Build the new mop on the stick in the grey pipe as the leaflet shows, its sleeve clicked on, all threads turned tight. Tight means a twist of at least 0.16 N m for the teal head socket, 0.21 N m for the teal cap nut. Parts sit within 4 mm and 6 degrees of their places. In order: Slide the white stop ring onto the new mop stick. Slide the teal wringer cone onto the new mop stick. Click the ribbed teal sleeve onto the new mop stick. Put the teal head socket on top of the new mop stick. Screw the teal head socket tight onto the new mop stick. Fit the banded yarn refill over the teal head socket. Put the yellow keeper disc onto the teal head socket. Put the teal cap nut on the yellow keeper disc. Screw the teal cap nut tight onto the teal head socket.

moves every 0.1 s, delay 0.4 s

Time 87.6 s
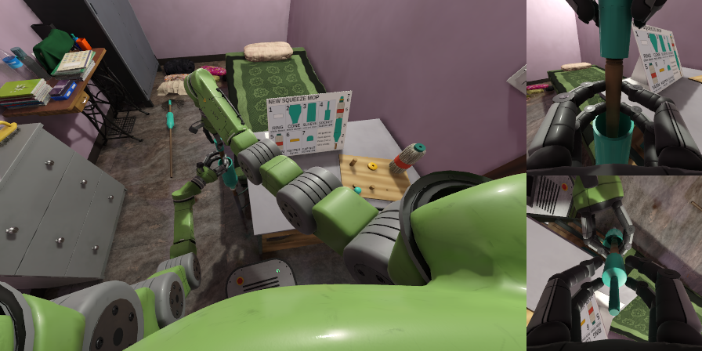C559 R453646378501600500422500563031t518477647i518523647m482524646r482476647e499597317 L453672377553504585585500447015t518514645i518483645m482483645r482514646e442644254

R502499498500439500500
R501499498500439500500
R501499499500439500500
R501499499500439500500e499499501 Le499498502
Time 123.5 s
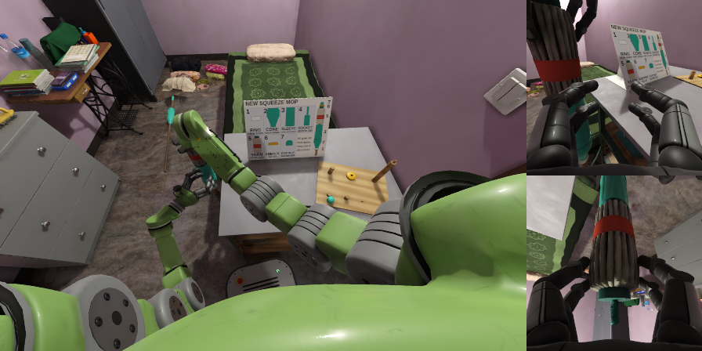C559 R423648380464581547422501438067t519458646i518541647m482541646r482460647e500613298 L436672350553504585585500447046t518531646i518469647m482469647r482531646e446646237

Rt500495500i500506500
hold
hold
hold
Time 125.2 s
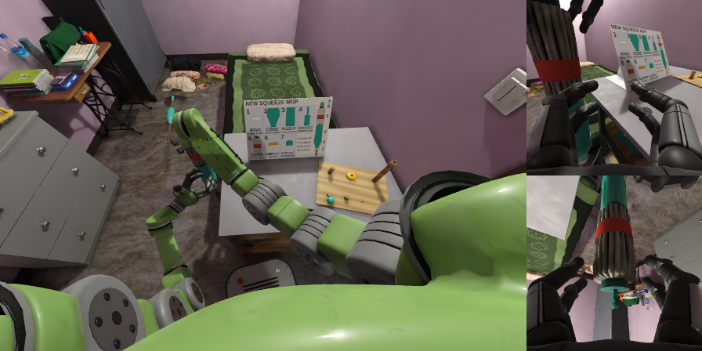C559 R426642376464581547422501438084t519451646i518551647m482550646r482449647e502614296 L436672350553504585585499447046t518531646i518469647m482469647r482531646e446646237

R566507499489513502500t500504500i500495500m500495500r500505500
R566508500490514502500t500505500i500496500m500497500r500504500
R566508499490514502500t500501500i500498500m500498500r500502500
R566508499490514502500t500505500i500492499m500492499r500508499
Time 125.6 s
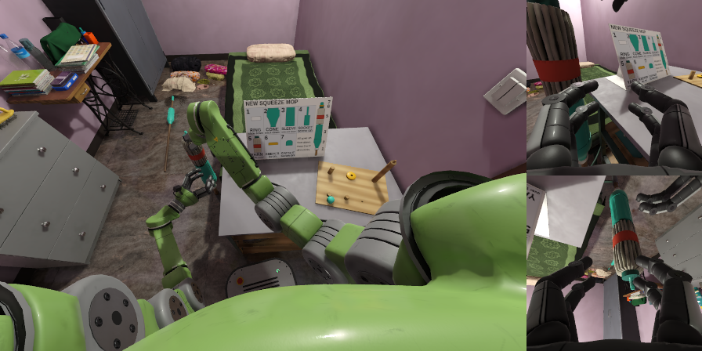C559 R444634370466583544416495446059t519462647i518537647m482536646r482463647e510618293 L436672351553504585585500447046t518531646i518469647m482469647r482531646e446646238

R565508499490514501500t500502500i500498500m500499500r500502500
R565508499490514501500t500505499i500493499m500493499r500507499
R566509499490514501500t500499500i500502500m500502500r500498500
R566510499491515500500t500499500
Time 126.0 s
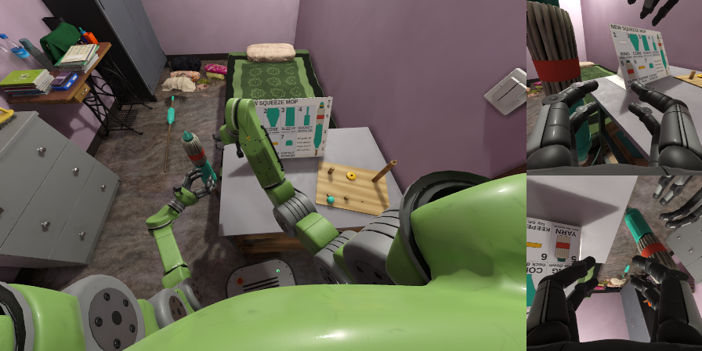C559 R470637369471588538408485464052t519466647i518534647m482533647r482466647e522622290 L436672350553504585585500447046t518531646i518469647m482469647r482531646e446646237

R566510499491515500500e521497495 Le500500502
R565511499491515500500
R564514499491515500500
R563517499492515499500
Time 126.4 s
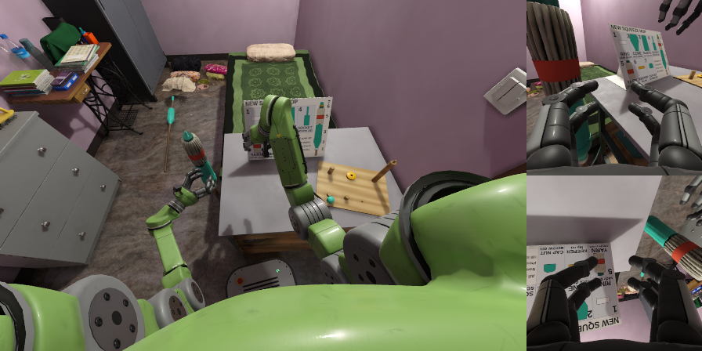C559 R496641369475592532403479484044t519469646i518529646m482529646r482471646e532624288 L436672350553504585585500447046t518531646i518469647m482469647r482531646e446646237

R563519499492515499500
R562520499492515499500
R561522499493515498500
R560523499493515498500
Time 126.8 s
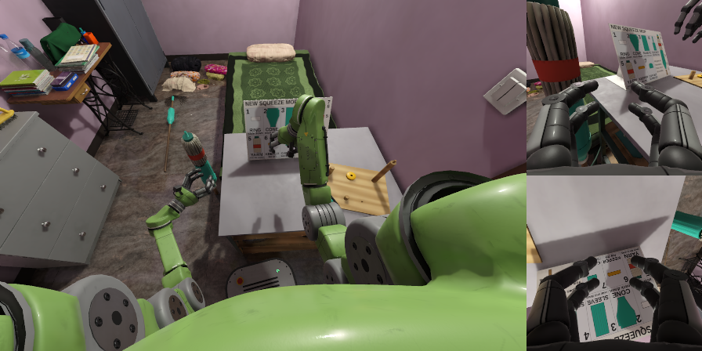C559 R522646369480595525403478507048t519468646i518532646m482531646r482468646e541624286 L436672351553504585585500447046t518531646i518469647m482469647r482531646e446647237

R559523498493515498500
R560523498493515498500
R559524499494515497500
R559524499494516497500
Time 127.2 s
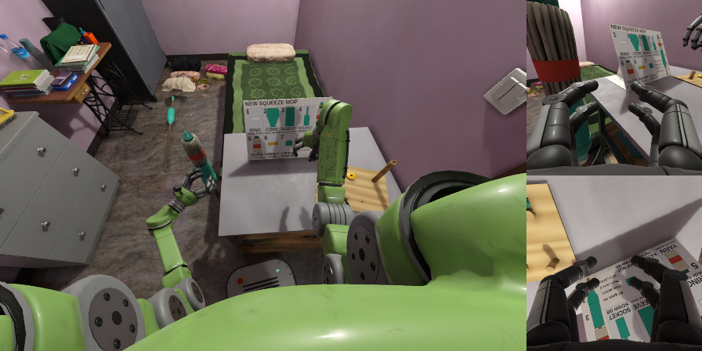C559 R544654369485597519406480527048t519468646i518532646m482531646r482468646e548625286 L436672350553504585585500447046t518531646i518469647m482469647r482531646e445647237

R559523499495516497500
R559522499495515497500
R559523499495515496500
R557522499495515496500
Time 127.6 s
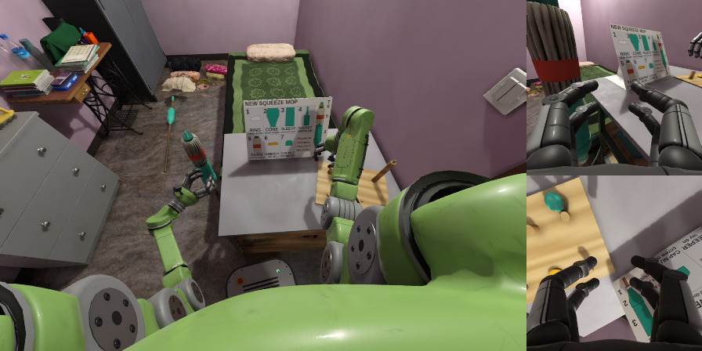C559 R572665368491599511415486550048t519468646i518532646m482531646r482468646e555625290 L436672350553504585585500447046t518531646i518469647m482469647r482531646e445647237

R553520499496514496500
R542515499497511496500
R529511499498507497500
R514505500499504498500
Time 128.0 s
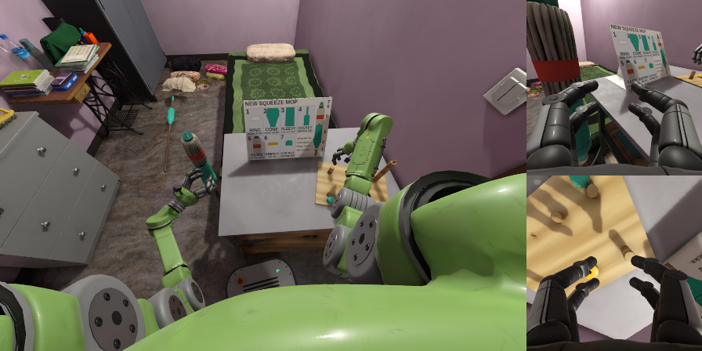C559 R593674368495600505426493567048t519468646i518532646m482531646r482468646e564624295 L436672350553504585585500447046t518531646i518469647m482469647r482531646e445647237

hold
hold
hold
hold
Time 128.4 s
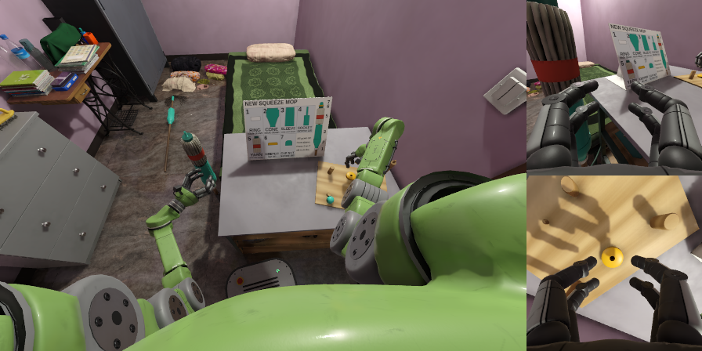C559 R612682367499600500438500578048t519468646i518532646m482531646r482468646e572621301 L436672350553504585585500447046t518531646i518469647m482469647r482531646e445646237

hold
R499499499
R498499498
hold
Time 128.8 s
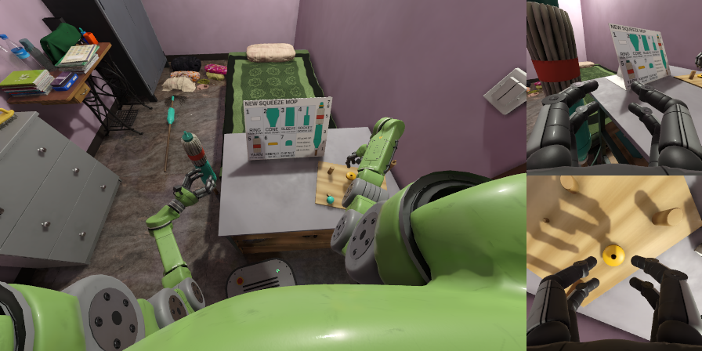C559 R612682367500600500438500579048t519468646i518532646m482531646r482468646e572621301 L436672350553504585585500447046t518531646i518469647m482469647r482531646e445646237

R498499499
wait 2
R499509498
R499519497
R498525496
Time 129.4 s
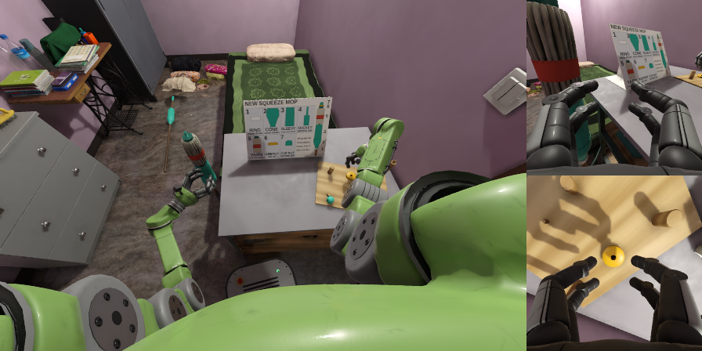C559 R612682367500600500438500579048t519468646i518532646m482531646r482468646e572621301 L436672350553504585585500447046t518531646i518469647m482469647r482531646e445646237

R499523498t500502500i500498500m500498500r500502500
R499521499t500505500i500495500m500496500r500505500
R499517499
R499510498t500504500i500495500m500496500r500505500
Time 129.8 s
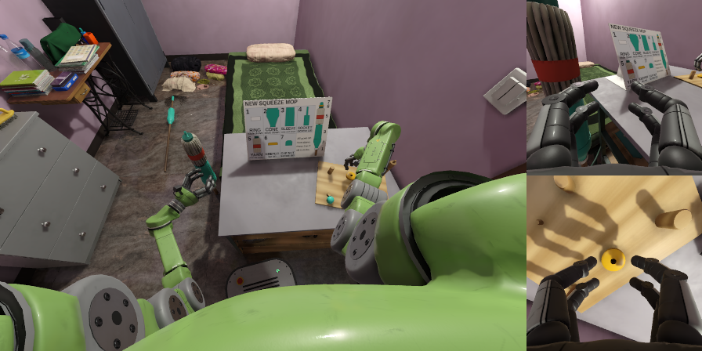C559 R612687367500600500438500579048t519468646i518532646m482531646r482468646e572622301 L436672350553504585585500447046t518531646i518469647m482469647r482531646e445647237

Rt500504500i500496500m500496500r500504500
Rt500504500i500496500r500504500
Rt500504500i500496500m500496500r500504500
Rt500504500i500496500m500496500r500504500
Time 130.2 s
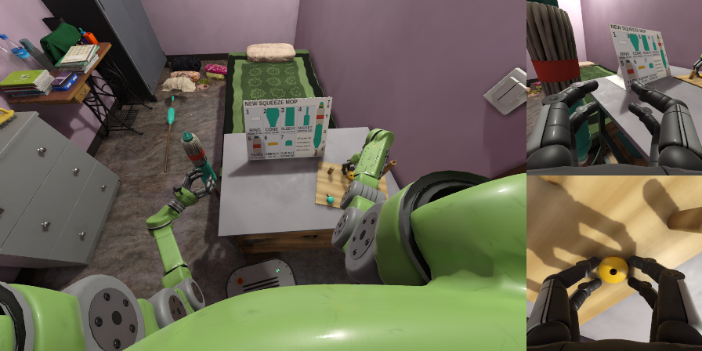C559 R611695366500600499438500579039t519473646i518528646m482528646r482472646e572624301 L436672350553504585585500447046t518531646i518469647m482469647r482531646e445646237

Rt500504500i500496500r500504500
Rt500499500i500496500m500501500r500504500
Rt500502499i500497499m500498499r500502499
Rt500506498i500491498m500491498r500508498
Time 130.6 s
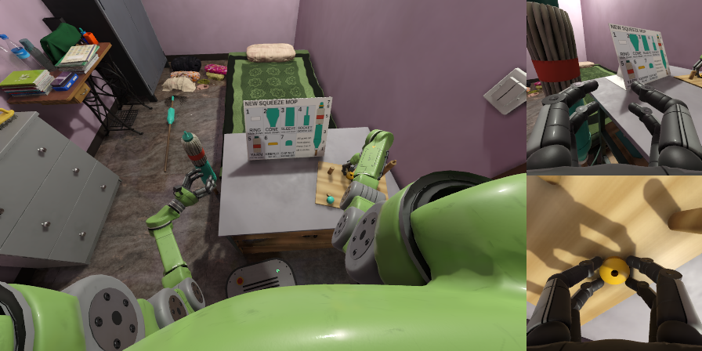C559 R612695367500600500438500579031t519477646i518524646m482524646r482476646e572624301 L436672350553504585585500447046t518531646i518469647m482469647r482531646e445647237

Rt500511496i500485495m500484495r500515495
Rt500512496i500483494m500484495r500516494
Ri500484495
Rt500510497
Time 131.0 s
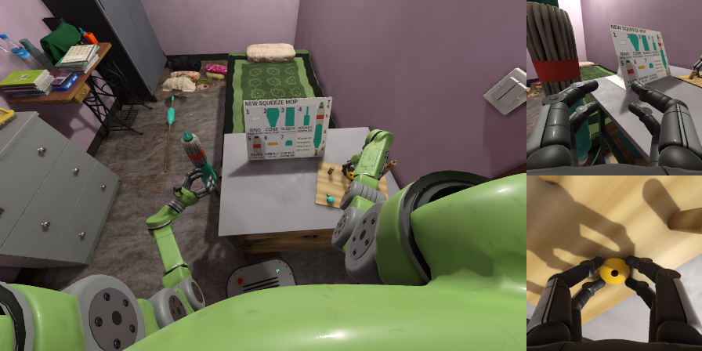C559 R612695367500600500438500579030t519477647i518524647m482524646r482478647e572624301 L436672350553504585585500447046t518531646i518469647m482469647r482531646e445647237

Rr500515495
R499498499t500509497i500486496m500486496r500513496
R499488500t500508498i500488497m500489497r500511497
R498475500500499500500t499506498i500490497m500490497r500509497
R490462503500497500500i500491498m500491498r500508498
R478457507500494500500t499505499i500492498m500492498e490490502 Le500500500
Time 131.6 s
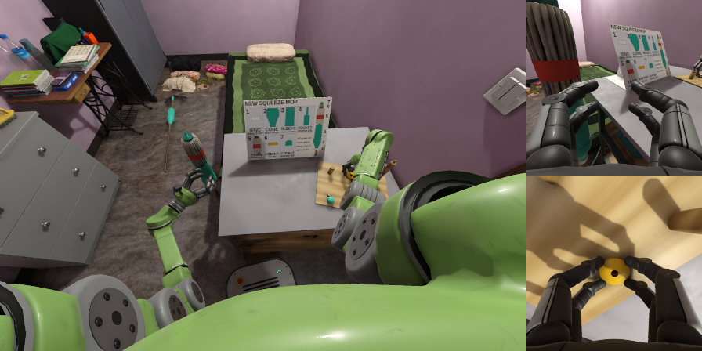C559 R612695366500600500438500579027t519480646i518522646m482522646r482479646e572624301 L436672350553504585585500447046t518531646i518469647m482469647r482531646e445646237

R463462513500490500500m500493498r500507498e484491506
R452473516500488500500i500493498e480492507 Le499500501
R445485519500487500500m500493498
R444492520500487500500t500505498
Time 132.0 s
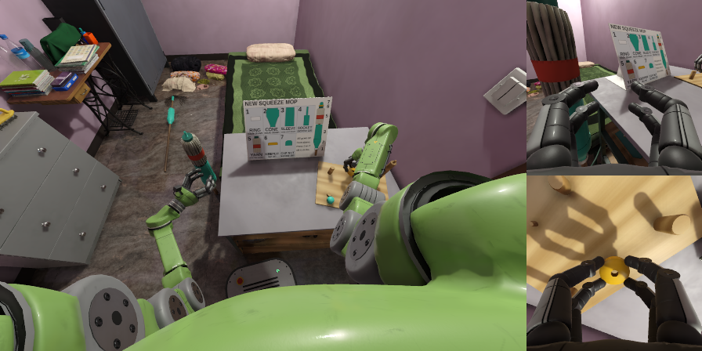C559 R610687367500600500437500578027t518479646i518522646m482522646r482479646e571624300 L436672350553504585585500447046t518531646i518469647m482469647r482531646e445647237

R445496519499488500500r500506498
R450498517500489501500
R461499513500492501500m500494498
R473499509500494501500
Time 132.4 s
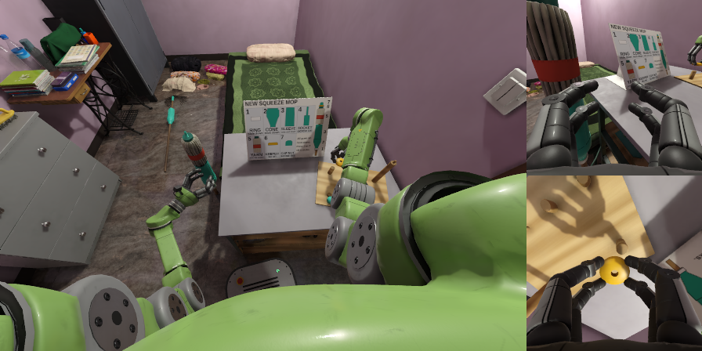C559 R590675375501600500424500565028t518479647i518523646m482522646r482479646e564621302 L436672350553504585585500447046t518531646i518469647m482469647r482531646e445647237

R486498505t500504499
hold
hold
hold
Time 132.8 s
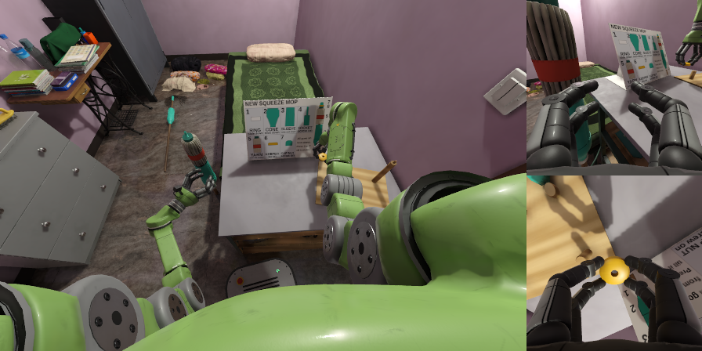C559 R572675381501600500416501554028t518479646i518523646m482522646r482479646e556620306 L436672350553504585585500447046t518531646i518469647m482469647r482531646e446647237

hold
hold
hold
hold
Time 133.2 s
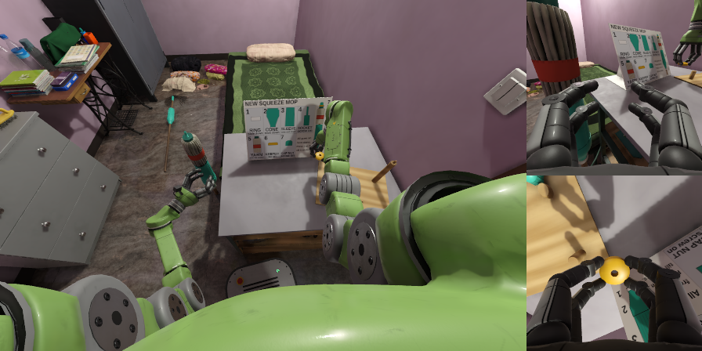C559 R569675382500600500415500553028t519479646i518523646m482522646r482479646e555619307 L436672350553504585585500447046t518531646i518469647m482469647r482531646e445647237

B500503500
B500512500
R500499498 B500524500
B500538500
B500549500
B501557500
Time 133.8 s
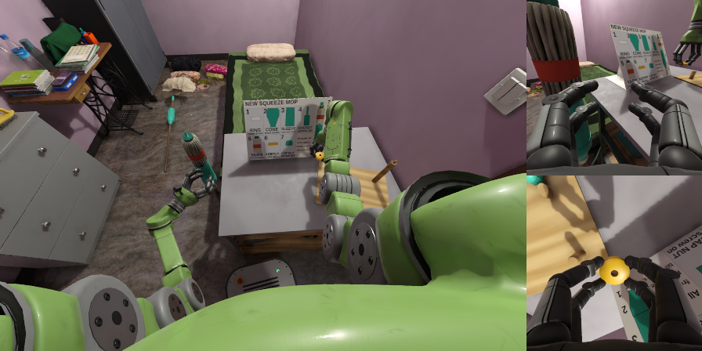C559 R569675382500600500415500553028t519479646i518523646m482522646r482479646e555619307 L436672350553504585585500447046t518531646i518469647m482469647r482531646e445647237

B501562500
B501564500
B500562500
B500556500
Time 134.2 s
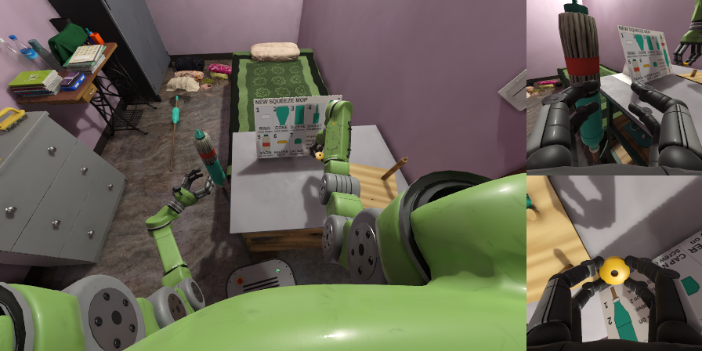C559 R568675382500600500415500553028t519479646i518523646m482522646r482479646e556620307 L434672350553504585585500447046t518531646i518469647m482469647r482531646e446647237

B500549500
B500539500
B500527500
B500513500
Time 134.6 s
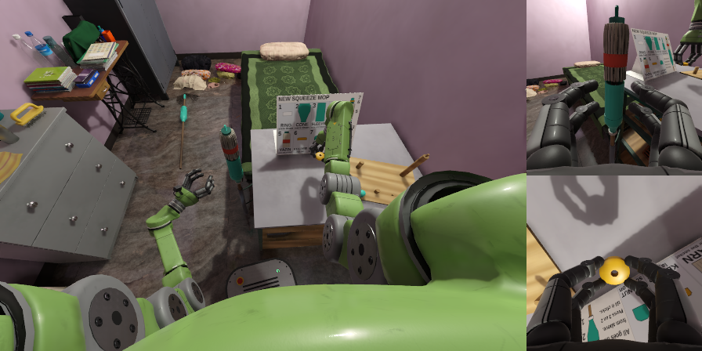C559 R570675382500600500415500553028t519479646i518523646m482522646r482479646e556620307 L436672350553504585585499447046t518531646i518469647m482469647r482531646e446647237

hold
hold
hold
hold
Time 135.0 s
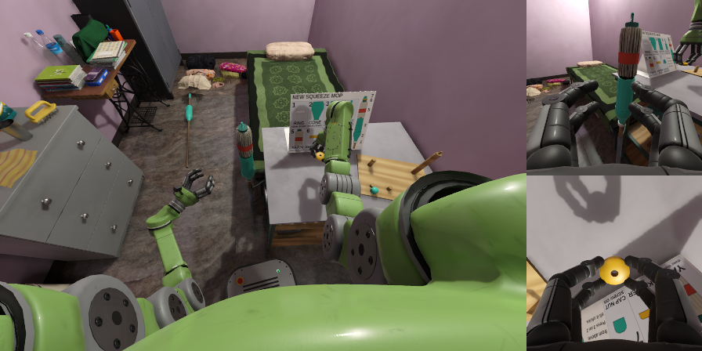C559 R571674383501600500415501553028t519479646i518523646m482522646r482479646e558620308 L437672351553504585585499447046t518531646i518469647m482469647r482531646e449647238

hold
R486488499500498500500
R475478501500496500500
R463467503500494500500
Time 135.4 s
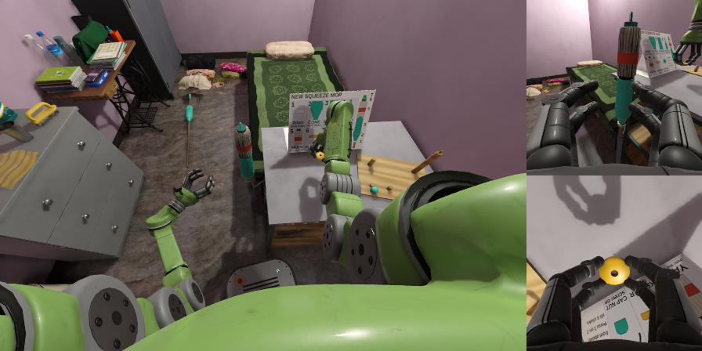C559 R569675382500600500415500553028t519479646i518523646m482522646r482479646e554620307 L435672350553504585585500447046t518531646i518469647m482469647r482531646e444647237

R456461504500492500500
R451456505500491500500
R448455504500490500500
R447455504500490500500
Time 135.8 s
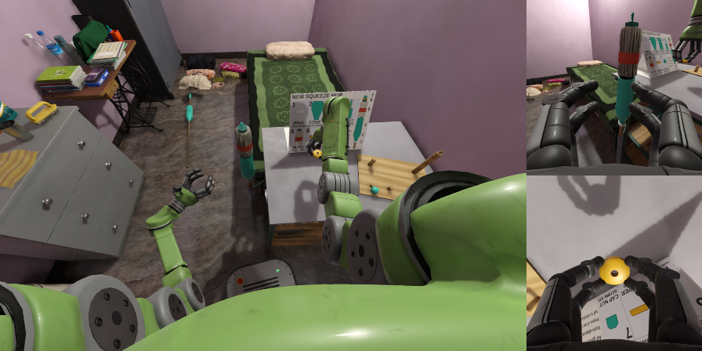C559 R564670383500600500413500550028t519479646i518523646m482522646r482479646e554618307 L436672350553504585585500447046t518531646i518469647m482469647r482531646e446647237

R447457504500491500500
R446460505500491500500e475465512 Le499500500
R443463505500491500500e474462512 Le499500500
R441467505500490501500e472462512 Le499500500
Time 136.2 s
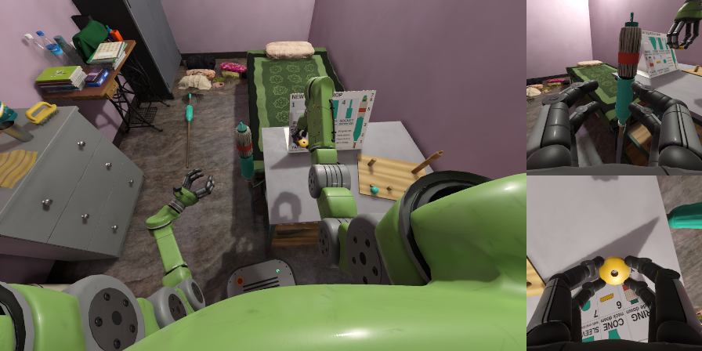C559 R543652385501600500407500538028t519479646i518523646m482522646r482479646e545611310 L436672350553504585585500447046t518531646i518469647m482469647r482531646e445647237

R439471505500490501500
R437476505500491500500
R436479505500491500500
R437481506500491501500
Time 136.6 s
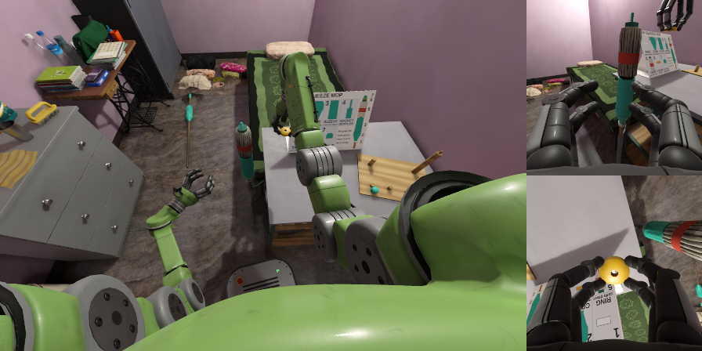C559 R521637388501600500403501526028t519479646i518523646m482522646r482479646e535598314 L436672350553504585585500447046t518531646i518469647m482469647r482531646e446647237

R441483505501492501500
R454487504501493501500
R468490502501495501500
R485494501
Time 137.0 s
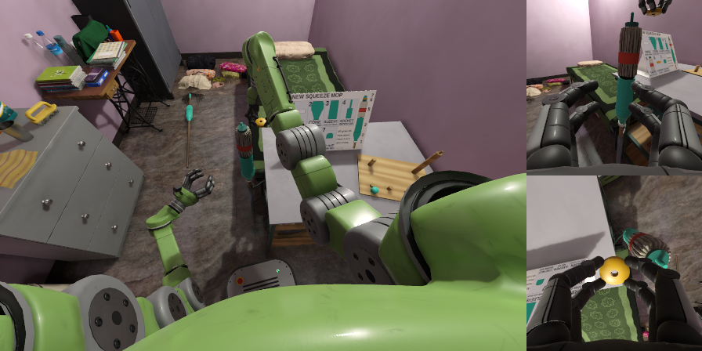C559 R495627390502600500401502512028t519479646i518523646m482522646r482479646e522586320 L436672350553504585585500447046t518531646i518469647m482469647r482531646e446647237

R496498499
R502500499
hold
R502500499
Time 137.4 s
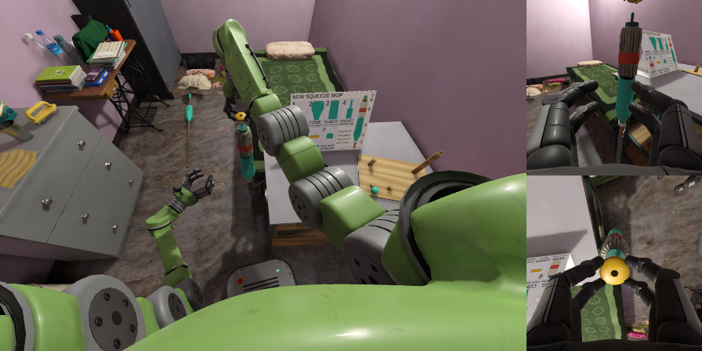C559 R477622392501600500400501504028t519479646i518523646m482522646r482479646e511577324 L436672350553504585585500447046t518531646i518469647m482469647r482531646e446647237

R504506499499500501500
R506511500
R506514500499500501500
R504514500
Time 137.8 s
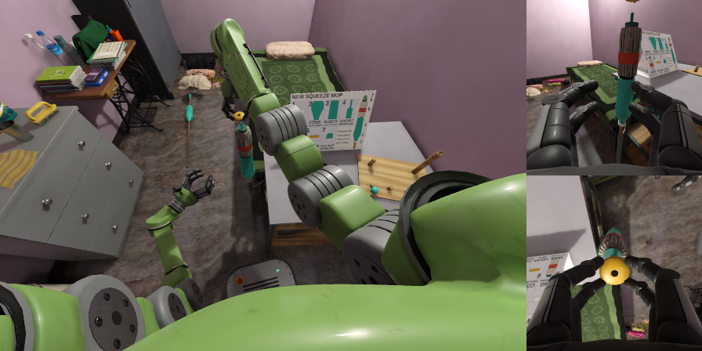C559 R476622392501600500400501504028t519479646i518523646m482522646r482479646e510577325 L436672350553504585585500447046t518531646i518469647m482469647r482531646e446647237

R503513499
R502513498
R501513498
R501513499
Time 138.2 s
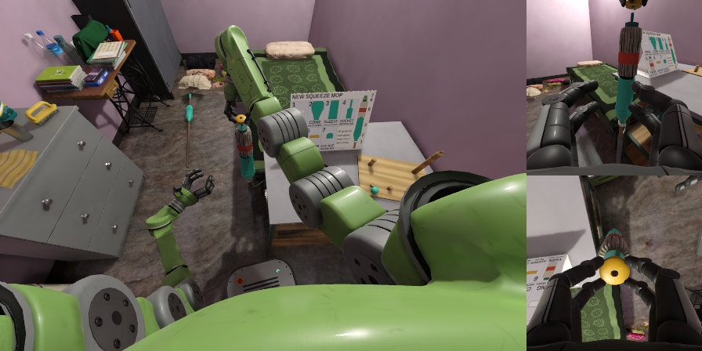C559 R478627393500600499400500504028t519479646i518523646m482522646r482479646e511579325 L436672350553504585585500447046t518531646i518469647m482469647r482531646e446647237

R501511499
R501511499
R501507498
R501502498
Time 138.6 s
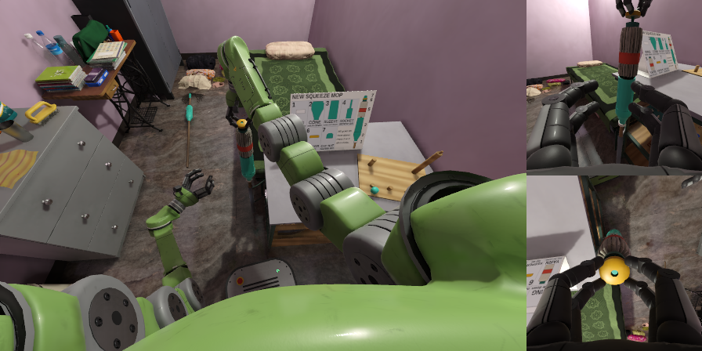C559 R478633393500600499400500504028t519479646i518523646m482522646r482479646e512583325 L436672350553504585585500447046t518531646i518469647m482469647r482531646e446647237

hold
hold
Rt500504499i500495499m500496499r500504499 L509493506499501500500t500503500i500497500m500497500r500503500
R501498499t500501500i500498500m500499500r500501500 L518486513499502501500t500509500i500491500m500491500r500509500
